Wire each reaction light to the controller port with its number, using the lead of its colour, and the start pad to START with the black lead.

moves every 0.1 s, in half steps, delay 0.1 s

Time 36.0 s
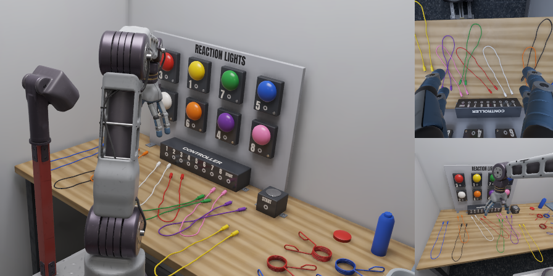C524 R464659619500600499423500563126t518426647i518574647m482574647r482426647e460578526

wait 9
R501504503
R504520515500496500500t500504500i500496500m500496500r500504500
R506542531500492500500t500507500i500493500m500493500r500507500
R509564547500490500500t500510500i500490500m500490500r500510500
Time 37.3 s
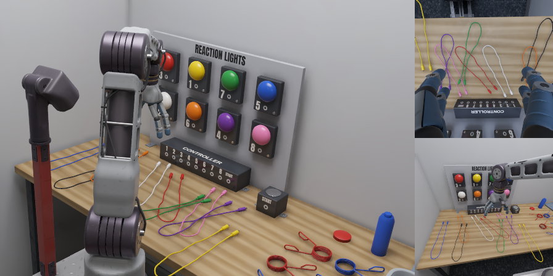C524 R465661621500600499421500562126t518429647i518571647m482571647r482429647e460579528

R511578558500488500500t500510500i500490500m500490500r500510500
R513586562500486500500t500508500i500490500m500490500r500510500
R513584562503484499500t500506500i500490500m500490500r500510500
R513584562503484499500t500505500i500489500m500489500r500511500
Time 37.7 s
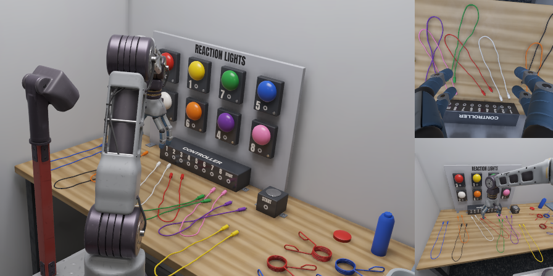C524 R467680634500600499415500553099t518442647i518557647m482557647r482443647e461585546

R511580558503486499500t500506500i500489500m500489500r500511500
R509564547500490500500t500507500i500489498m500489498r500511498
R506544533500492500500t500508499i500489493m500489493r500511493
R505524518t500508500i500489489m500489489r500511489
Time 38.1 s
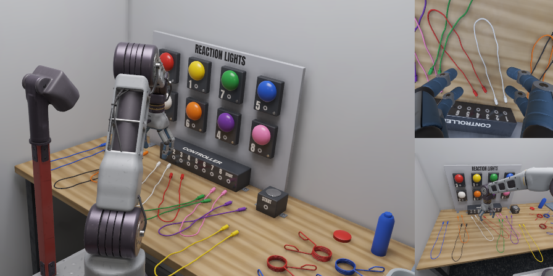C524 R469694644500600499411500545076t518450647i518542645m482542645r482458645e463593559

Rt500508496i500490486m500490486r500510486
Rt500509493i500491490m500491490r500509490
Rt500509490i500491495m500491495r500509495
Rt500509488i500490498m500490498r500510498
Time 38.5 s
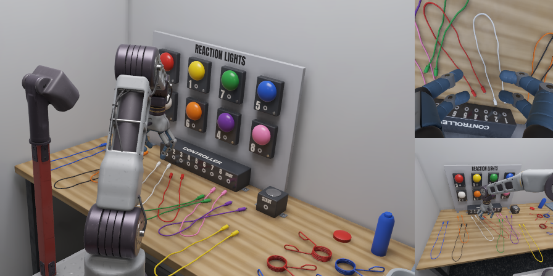C524 R469695645500600499411500545052t518462640i518530631m482530631r482470631e463593560

Rt500509491
R504500498t500509495i500495500m500495500r500505500 B500500501
R509500497500502500500t500507498i500495500m500495500r500505500 B500500503
R516500494t500506499 B500500506
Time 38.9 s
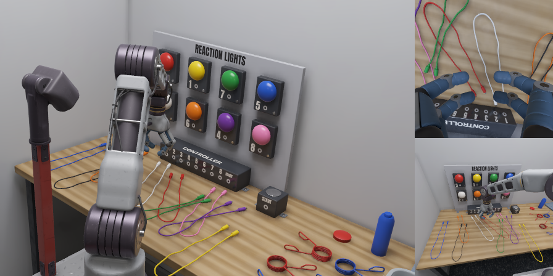C524 R470695645500600500411500545032t518473631i518522631m482522631r482478631e463593559

R522500493500504500500t500505500 B501500508
R528500490500504500500t500506500 B501500510
R532500488500504500500t500504498i500494497m500494497r500506497 B501500512
R539498486500506500500t500501500i500500501m500500501r500500501 B501500514
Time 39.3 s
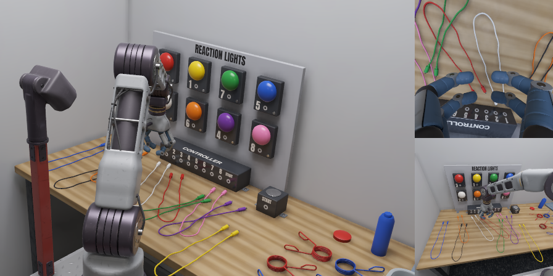C524 R470695645500600500411500545024t518479631i518519630m482519630r482481630e462592560

R545500485500506500500i500499500m500499500r500501500 B501500515
R549500482500508500500t500501501i500503501m500503501r500497501 B501500517
R552500480501508498500 B501500519
R555500480501508498500 B501500521
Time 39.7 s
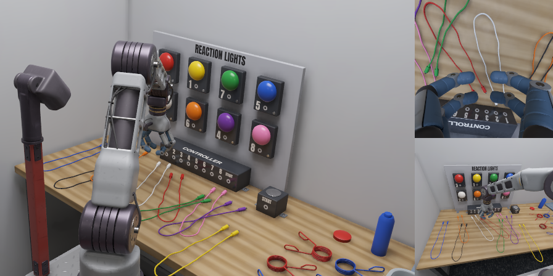C524 R470695645500600500411500546022t518480631i518518630m482518630r482482630e461591560

R559500478500508500500 B502500522
R562500477500510500500 B502500523
R566500478500510500500 B502500523
R566500475498510499500 B501499524
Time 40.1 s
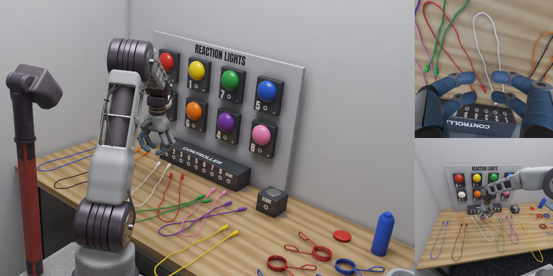C524 R470695645500600500411500546022t518481630i518519630m482519630r482481630e458589561

R567500476498510499500 B501499524
R567500476500510500500 B502500525
R567500476500510500500 B502500525
R566500475500510500500 B502500525
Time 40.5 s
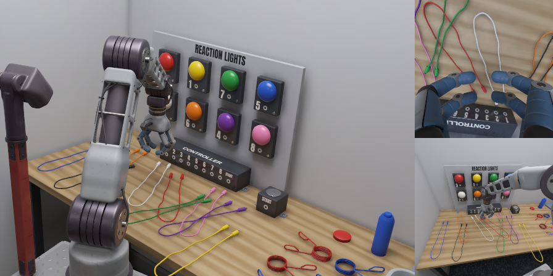C524 R470695645500600500411500546022t518481630i518519630m482519630r482481630e455589563

R565500477500508500500 B501500524
R564500478500508500500 B501499523
R561498479501508498500 B501499522
R555500480499508497500 B502500521
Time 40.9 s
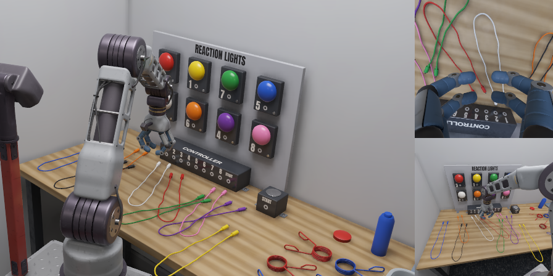C524 R470694645499600500411499545022t518481630i518519630m482519630r482481630e452588563

R552500480498508499500 B502500520
R551502482500508500500 B501500518
R546500483500508500500 B501500517
R539500486500506500500 B501499515
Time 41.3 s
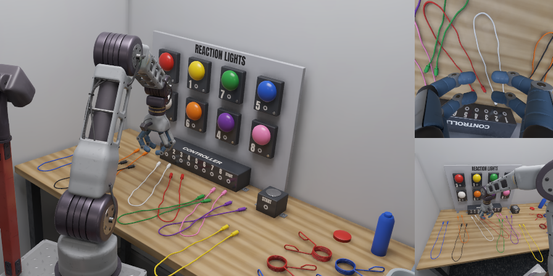C524 R469695645500600500411500545022t518481630i518519630m482519630r482481630e449587564

R535500488500504500500 B501499513
R531500490500504500500 B501500511
R523500491500504500500 B500500509
R518500495 B500500507
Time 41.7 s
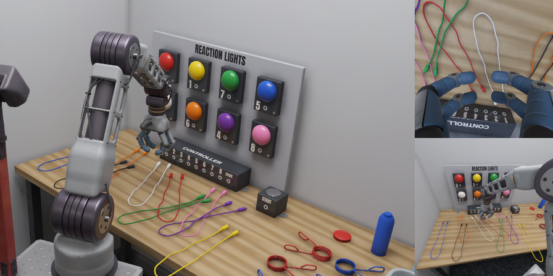C524 R469695645499600500411499545022t518481630i518519630m482519630r482481630e448587565

R512498496500502500500 B500500504
R506500499 B500500502
R505500496 B501500501
R505502496 B501500502
